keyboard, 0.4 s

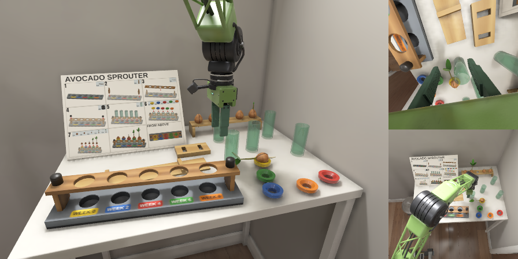R 73 272 622, 0 100 0, -25 0 97, 62. Base. Camera 402, 0 40 92, 100 1 0

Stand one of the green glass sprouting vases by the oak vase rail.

> d40 r1 w19
